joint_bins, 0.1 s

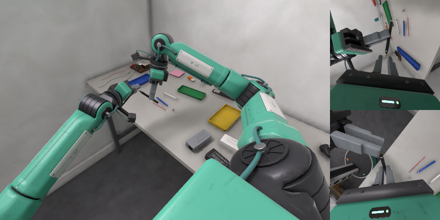R joints 49 64 -32 100 -87 103 -18, 546 -419 161, 0 31 -95, 74 -64 -21, 8. L joints 60 -11 -66 77 -136 34 -117, 589 -373 199, 32 -91 -26, 47 40 -79, 16. Torso joints 554. Camera 115 -63 573, 53 -53 -66, -71 -71 0

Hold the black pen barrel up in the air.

128 128 128 128 128 128 128 1 127 132 129 135 126 131 131 38 128
